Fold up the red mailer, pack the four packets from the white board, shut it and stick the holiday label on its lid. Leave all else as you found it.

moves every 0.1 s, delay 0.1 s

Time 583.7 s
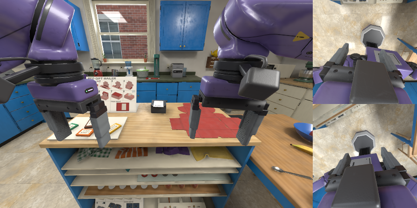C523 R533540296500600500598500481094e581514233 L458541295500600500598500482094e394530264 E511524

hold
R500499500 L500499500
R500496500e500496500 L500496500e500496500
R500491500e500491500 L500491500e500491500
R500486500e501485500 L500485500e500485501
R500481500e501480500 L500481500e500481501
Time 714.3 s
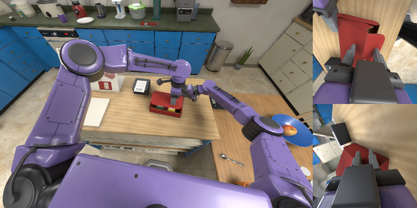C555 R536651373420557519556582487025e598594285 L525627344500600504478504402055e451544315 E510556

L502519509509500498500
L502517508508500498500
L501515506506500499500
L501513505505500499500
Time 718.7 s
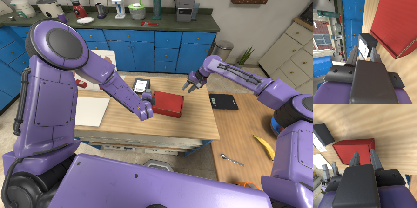C555 R546626364479597507595522478034e599560288 L482628362503535594495594465039e445533310 E510556

R491489491495501475500 L455507521533496496500e494557527
R495494496497500487500 L465521516526497498500
L479539512516498500500
L491548510
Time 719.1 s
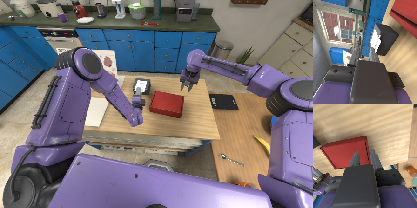C555 R545623362501600503597500476034e591554291 L470632368500504600500600496030e444547317 E510556

L498538506
L499520502501500500500
hold
hold
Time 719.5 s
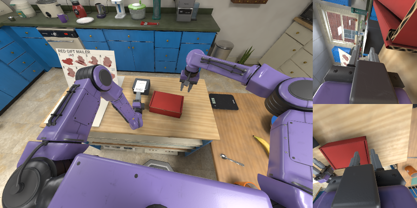C555 R544624362501600503597500477034e589554291 L468644370500500600499600500030e445563320 E510556

hold
hold
hold
L501500501
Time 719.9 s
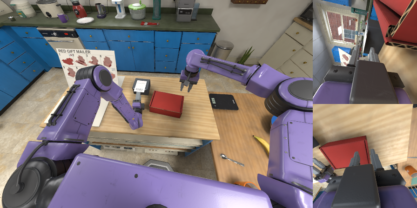C555 R544623362501600503597500477034e589554291 L468644370500500600499600500030e445563320 E510556

R500501500
L501499500
hold
hold
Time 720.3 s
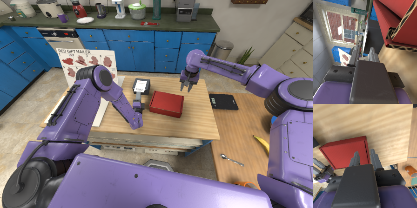C555 R544624362501600503597500477034e590554292 L468644371500500600500600500030e445563320 E510556

hold
hold
L500500511
L500500520
L500499524
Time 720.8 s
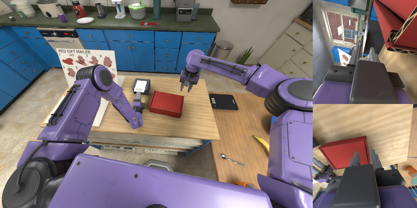C555 R544624362501600503597500477034e590554292 L468644373500500600500600500030e445563320 E510556

L500500519
hold
L500499504
hold
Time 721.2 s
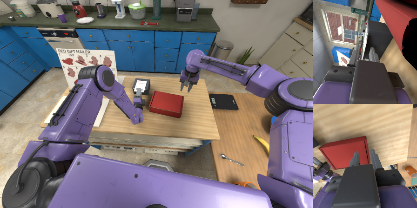C555 R544624362501600503597500477034e589554291 L468644379500500600499600500030e447563320 E510556

L499500500500500500470
hold
hold
L500501500
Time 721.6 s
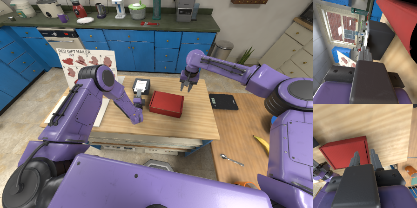C555 R544624362501600503597500477034e590554292 L468643379500499600500600501000e447563320 E510556

R500500500 L500500499
L500492492498500500500
L500482485
L502470479496500500500
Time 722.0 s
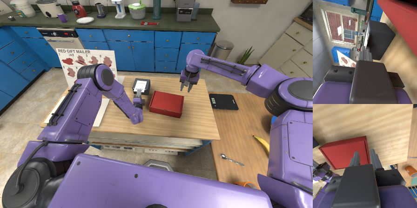C555 R544624361501600502597500477034e590554291 L468641376500501600500600499000e447559319 E510556

L505462480496500501500
L512462481495500501500
L520467481495501500500e498464488
L533477478496502500500
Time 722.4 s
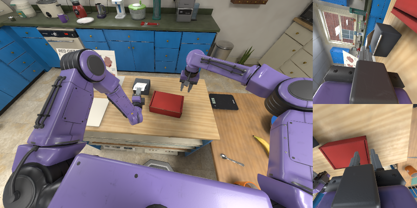C555 R544624362501600503597500477034e590554292 L472629370501507600499600493000e446545316 E510556

L542486474498503500500
L550494470500503500500
L554498468500503500500
L555500467500503500500e527516501
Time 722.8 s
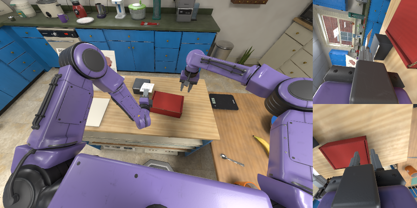C555 R544624362501600503597500477034e590554291 L485625361503509600499600491000e449543315 E510556

L555501468500504500500e529517499
L553503469499504500500e529518498
L550506473498503500500e529517496
L544513480495503500500e523516497
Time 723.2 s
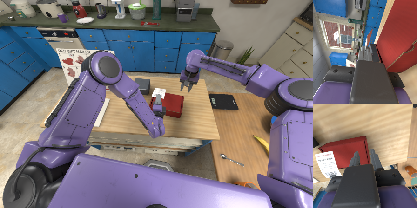C555 R544624362501600503597500477034e590554291 L507626349508510599499599490000e462550314 E510556

L536520487492503501500
L522517494
hold
hold
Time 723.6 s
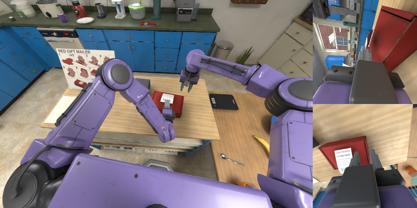C555 R544624362501600503597500477034e589554291 L516631345510517598497599484000e466554314 E510556

hold
hold
hold
hold
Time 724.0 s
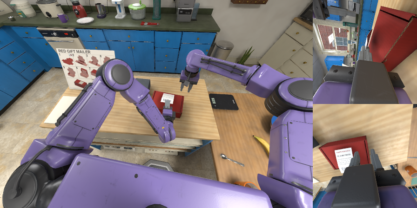C555 R544624362501600503597500477034e590554291 L516631345510517598497599483000e467554314 E510556

R489505502 L501500504
R477509503 L501500507
R467513504 L501503507
R466514505 L499506504
